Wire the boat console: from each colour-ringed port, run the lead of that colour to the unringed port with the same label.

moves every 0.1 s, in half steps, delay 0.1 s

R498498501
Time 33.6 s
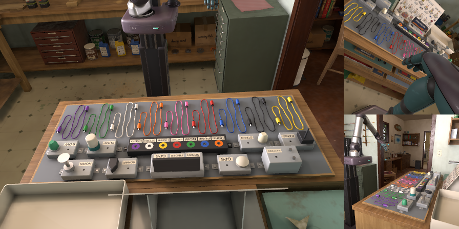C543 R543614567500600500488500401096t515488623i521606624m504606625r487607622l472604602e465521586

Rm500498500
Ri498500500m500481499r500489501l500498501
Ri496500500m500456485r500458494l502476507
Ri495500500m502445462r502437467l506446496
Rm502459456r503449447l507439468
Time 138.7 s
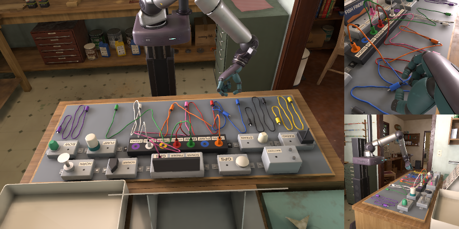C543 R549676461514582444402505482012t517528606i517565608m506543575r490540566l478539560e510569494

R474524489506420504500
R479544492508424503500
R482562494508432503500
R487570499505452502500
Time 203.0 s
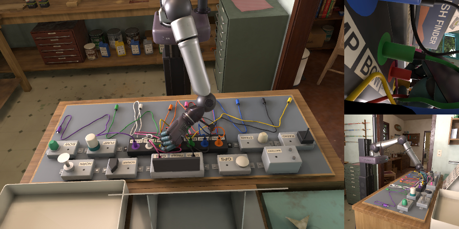C543 R475688410419557513481496402002t515535605i518559609m506545563r490543556l478542551e498585477

R503520507
hold
hold
R498500501500500500500
hold
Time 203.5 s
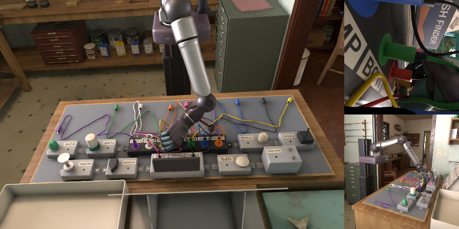C543 R475688410419557513481496402002t514535605i518559609m506545563r490543556l478542551e498585477

hold
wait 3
R499498503i505476482
R499494503t505516491i503483488m500499503r500499502l500499501
R503478501499500492500t504501499i500499496m500500506r500499504l501498505
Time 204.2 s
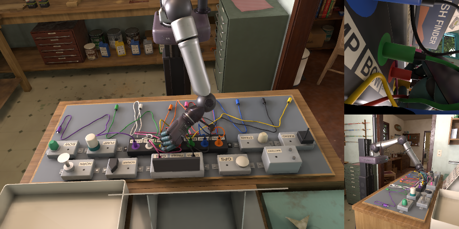C543 R475688410419557513481496402002t514535606i519558609m506545563r490543556l478542551e498585477

R506462499498500486500t503492501i499509498m500499510r500499505l500499505
R510446498495500478500t502490502i498510499m500499508r500499504l500499504
R510440498494500476500t500489502i498510501m500499504r500500502
R507440497496500476500t500496500i500503501m500500502r500500502l501500502
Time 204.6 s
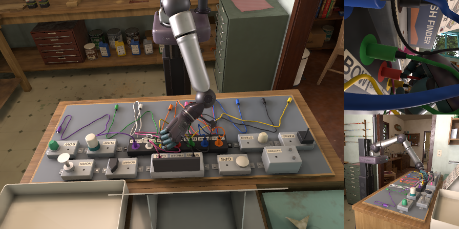C543 R476684409423562512481496402011t517529607i518565607m506543572r490541561l478540556e496579479

R507444495496500476500t500500499r500500502
R506458498i500499500r500500502l501500502
R502476499498500490500r500500502
hold
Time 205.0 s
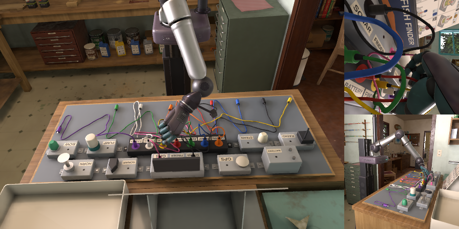C543 R478676408431572510481496402016t518525607i517568608m506543574r490541564l479540558e491570482

Rr500499501l500500501
R499498503r500499501
hold
hold
R502472504t500502499i501498499
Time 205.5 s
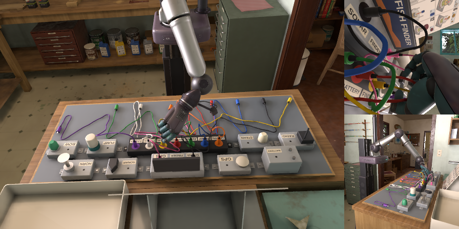C543 R478675408432573510481496402015t518526607i517568608m506543574r490540566l478539559e490569483

R512446508498498496500t500507497i501493497m500500498r500500498l500500498
R542424523495488483500t500504499i501497499m500500499r500500499l501500500
R576420541492476466500t500508498i501493498m500500497r500500498l501500498
R609432558489464455500t500497502i500503502m500500501r500500502l500500501
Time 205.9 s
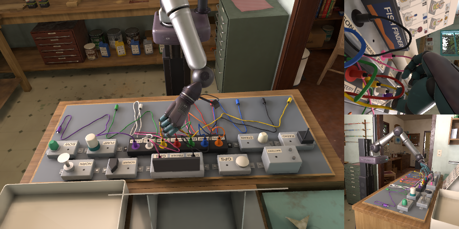C543 R482667410435576507484495401008t518531605i518564606m506543573r490540565l479539559e490563486

R628450567491458449500i499503502m500500502
R640470573494454450500
R644484573495454452500e479452544
R647494575499454457500e482470529
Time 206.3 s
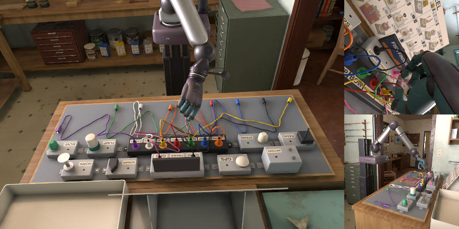C543 R503660419457590491505492400012t518528606i517566608m506543574r490540566l478539559e486548497

R647500575501456461500e483486516
R646506573505456465500e489498505
R644508573506458467500e491508495
R644510573509458470500e496516484
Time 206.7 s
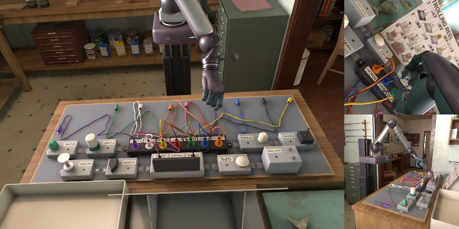C543 R528660429481597483527489404012t518528607i517566608m506543574r490540566l478539559e484544501

R646514573512460471500e501524476
R645516571515460474500e508532468
R645520571516460476500
R643522570518462477500
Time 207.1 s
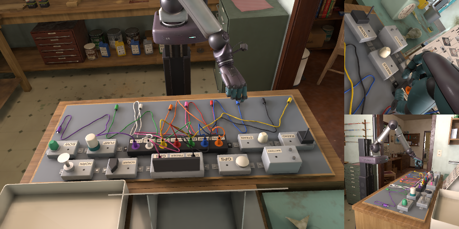C543 R552663441499599487546489412012t518528607i517566608m506543574r490540566l478539559e484547498

R643524570521462478500
R643528570526464478500
R643530570528464479500
R643536570531466480500
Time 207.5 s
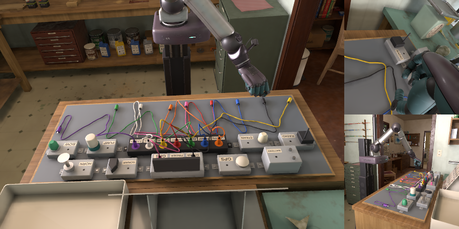C543 R576667452512599500562493422012t518528607i517566608m506543574r490540566l478539559e491553492

R641540571533466480500
R639548567537466480500
R634556565541468478500
R623570559543470479500e647578509
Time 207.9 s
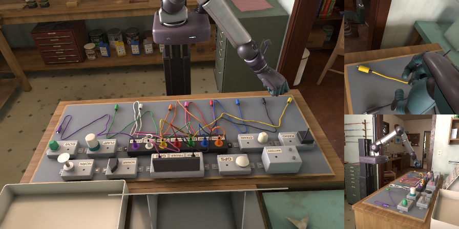C543 R599674463520595522575499434012t518528607i517566608m506543574r490540566l478539559e509558491

R607582552544474481500e617606494
R572584537534482488500
R541576524521490493500
R514550513
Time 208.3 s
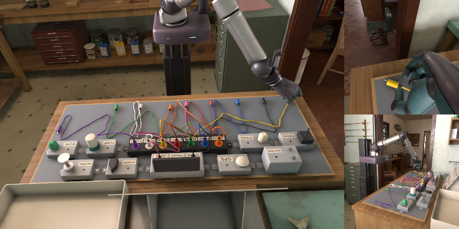C543 R616687471524586545584506446012t518528607i517566608m506543574r490540566l478539559e530572491

R502526506
hold
hold
hold
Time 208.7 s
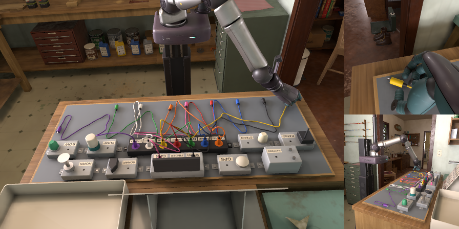C543 R617691472524585548584506446012t518528607i517566608m506543574r490540566l478539559e532579489

hold
R508506503495502493500
R517514504493506488500
R519524505492506486500
R514528503
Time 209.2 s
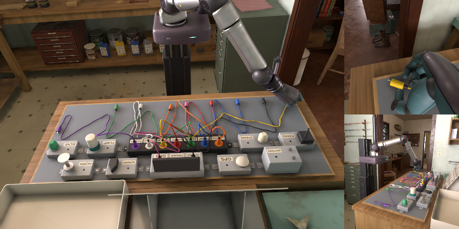C543 R619693472528585545584502445012t518528607i517566608m506543574r490540566l478539559e530581488

R505528502496502495500
R501526502
R499518503
R499510503
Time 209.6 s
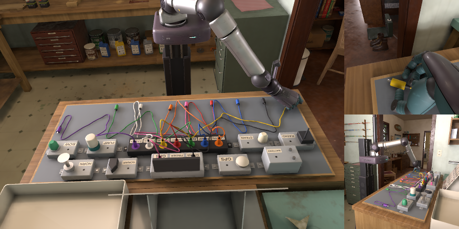C543 R620698472531585543583498444012t518528607i517566608m506543574r490540566l478539559e527588484

hold
Rt500505500i501495500
hold
Ri501495500
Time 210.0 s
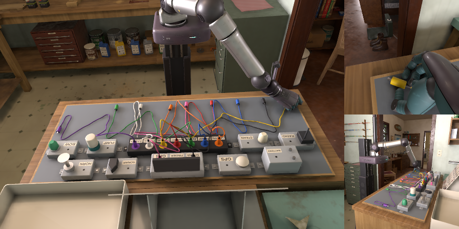C543 R620699472531585543583498444009t518530607i518564608m506543574r490540566l478539559e527589483

Rt500502500i500495500
Ri500495500
Rt500498499i500499499
Rt500504498i501494497m500500499r500500498l501500499
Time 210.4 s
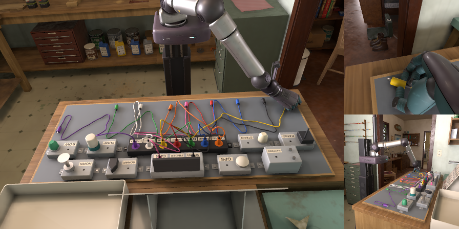C543 R620699472531585543583498444004t518532607i518559609m506543574r490540566l478539559e527589483

Rt501510495i502489494m500500497r500500497l501500497
Rt501512495i502488494
Rt500507497i501493497m500500497r500500497l501500497
Rt500505498i501495498m500500497r500500497
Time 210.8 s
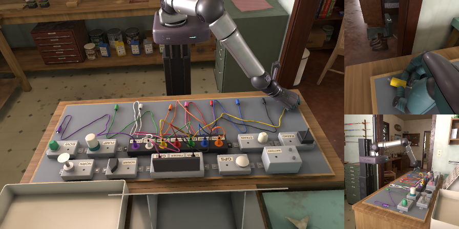C543 R620699472531585543583498444002t518533606i518557607m507543572r490540564l479539557e527589483

Rm500500497l500500498
Ri501494497m500500497r500500497l500500498
Rm500500497l500500498
hold
Rm500500497r500501497l500501498
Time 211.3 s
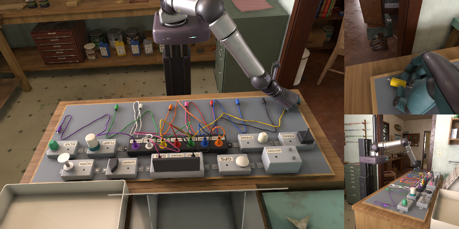C543 R620699472531585543583498444002t517533606i518558608m507543567r490540560l479540554e527589483

hold
R496484500t501506497i502492496m500501498
R490460498498500501500t501507496i502492495m500501498r500501499l500501499
R473430488489500509500
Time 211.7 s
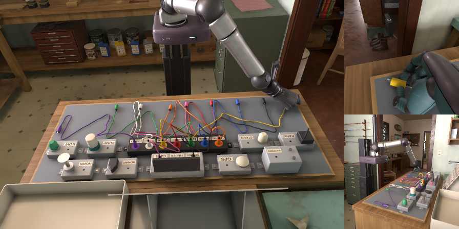C543 R620698472531585543583498444003t518533606i519558608m507544564r490541557l478541552e527589483

R447410473475502524500m500501499r499501499l500501499
R422402455462502538500t501508495i501490494r499501499
R401406442453500548500t501510495i502488493r500502499
R390412431451498549500t501512494i502487492
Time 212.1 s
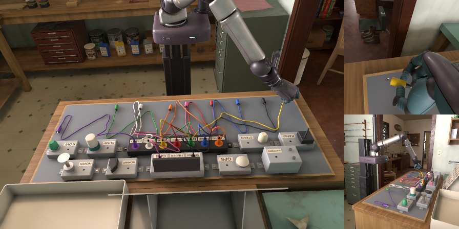C543 R612685467520593531582502443003t518534606i518558608m507545563r490542556l478542551e527573489

R382420426451494549500t501514493i502485491r500501500
R378428422454492546500t502516491i498484490e544422603
R372436420457488542500t504517490i499484489e528442581
R372442418459486537500e507456553
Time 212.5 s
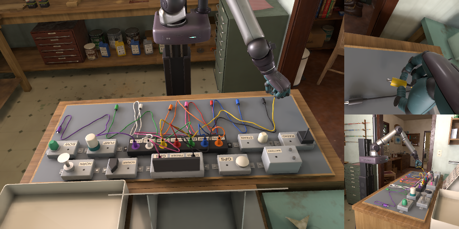C543 R593674454494600506583508445002t516534606i519557608m507545563r490543556l478542551e535553507

R368448419462482533500
R368454419465480530500
R365458418466480527500t502512493i502487492r500500499
R365464418468478522500t501508496i501491495m500500499
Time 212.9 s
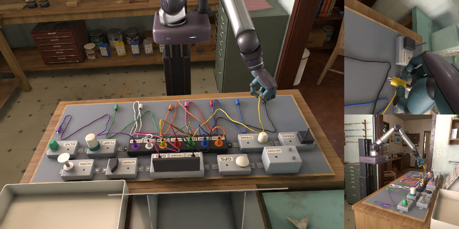C543 R571666440477596484586513450002t518534606i519557608m507545563r490543556l478542551e533546513

R364466416468476518500t501506497i501492496
R364470416469474515500
R362472415471474513500
R362478415472474510500
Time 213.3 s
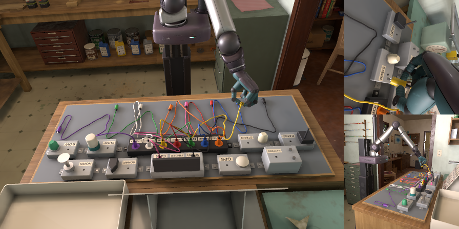C543 R550661426470589465590514460003t518534606i519558608m507545562r490543555l478542551e516543507

R361480413472474505500
R360486412472472501500t501509495i502490494m500500501
R358490411473472498500t501510494i502488493
R358498411472472495500t501512493i502487492
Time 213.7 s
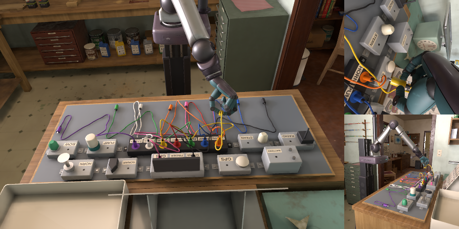C543 R529658412474581448595513472003t518534606i519558608m507545562r490543555l478542551e488546498

R358504411471472493500t502514493i503485491
R358518411471472488500t501515492i503484490e302650499
R360534412472472486500t502516491i503483489e327674506
R372558420474474485500i504484489
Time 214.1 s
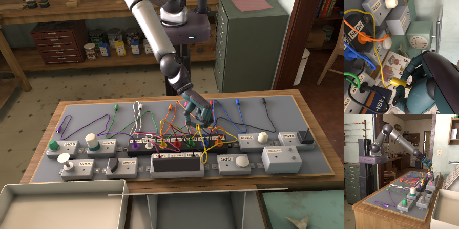C543 R507659397486573434599506486002t518534606i518557608m507545563r490543555l478542551e455563495

R395586432477478486500
R424598450482484488500
R457594470t502518490i504482489
R481570486t501516491i503484490
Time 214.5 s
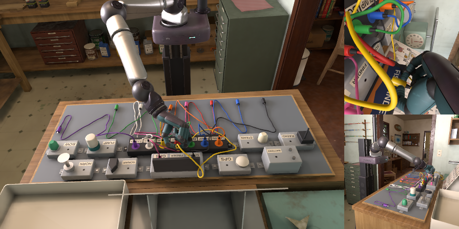C543 R492672385500566425600497498002t518534606i518557608m507545563r490543555l478542551e436593496

R496540495497498499500t501512494i503488493m500500499
R500518500t500508496i501491495
hold
hold
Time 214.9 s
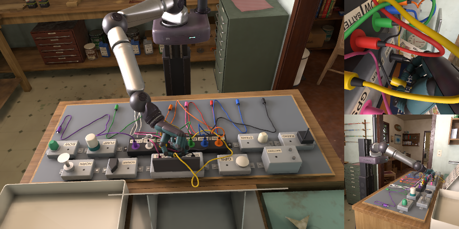C543 R490679384502564424600496499003t518534606i518558608m507545562r490543555l478542551e435604496

Ri502490495
hold
hold
hold
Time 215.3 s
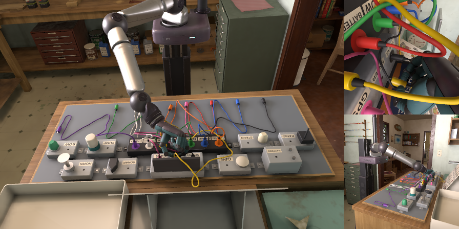C543 R490679384502564424600496499003t518534606i518558608m507545562r490543555l478542551e435604496

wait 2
R503502497
R504506494
R504508494
R503508497
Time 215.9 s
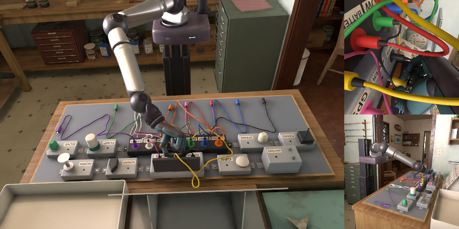C543 R491680383502564424600496499003t518534606i518558608m507545562r490543555l478542551e435605495

R503508501
R501510502
R501510502
R501508502
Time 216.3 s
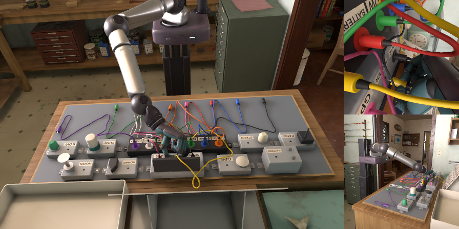C543 R491681383502564424600496499003t518534606i518558608m507545562r490543555l478542551e436606495

R501506506
R499504509
R500502515
R501502517t501510495i502488494m500500501
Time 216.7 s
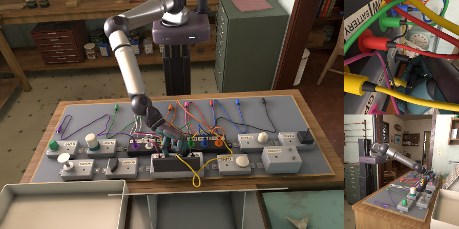C543 R491682383502564424600496499003t517534606i518558608m507545562r490543555l478542551e436607495

R501500517t502512494i503487493
R500500515t502514493i503485491
Rt503516492i504483490
R499502509t503518490i504482488
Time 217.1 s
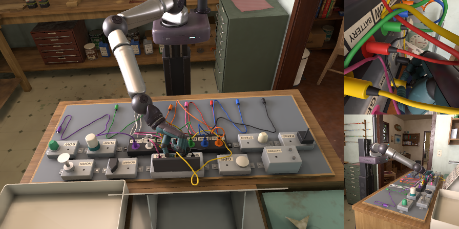C543 R491682385502564423600496499002t516534606i518558608m507545563r490543555l478542551e434607496

Rt503518489i504481487
Rt503519489
hold
hold
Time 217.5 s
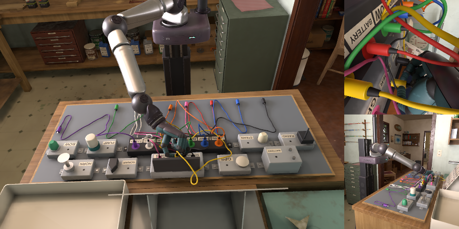C543 R491682386502564423600496499002t516534606i518558609m507545563r490543555l478542551e434607496

Rt504522486i505477484
R496504502t504523485i505476483
R496508500t505524484i506476482
R496512500
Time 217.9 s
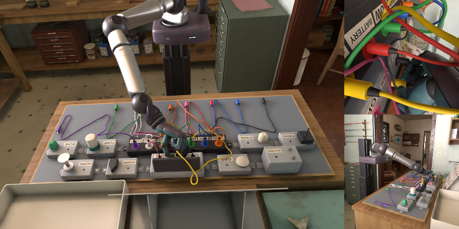C543 R491682385502564423600496499002t516534606i518558609m507545563r490543555l478542551e434607496

R496514502
R497518503
R495518504
R495520504
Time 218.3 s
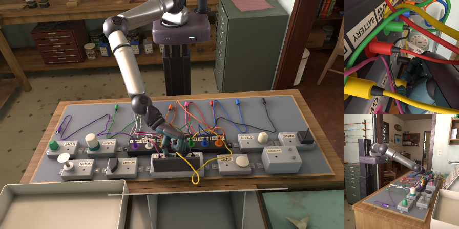C543 R491683385502564423600496499002t516535606i518558609m507545563r490543555l478542551e434608496

R495522504
R494520507
R494524507
R494526507
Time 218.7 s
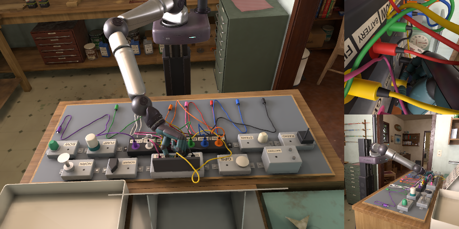C543 R491684385502564423600496499002t516535606i518558609m507545563r490543555l478542551e434609496

R500500500500500500500
hold
hold
hold
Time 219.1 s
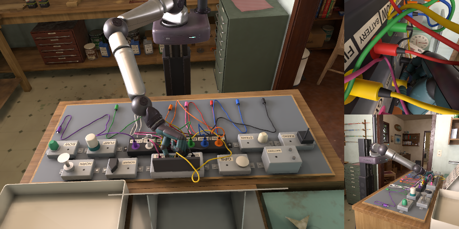C543 R491685385502564423600496499002t515535606i518558609m507545563r490543555l478542551e434609496

hold
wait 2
R499498503t504521487i505478484m500500501r500500501l500500501
R498494505t503511494i502489492m500499505r500499504l501498503
R499478522504500500500t501490500i499512498m500500506r500498508l501497505
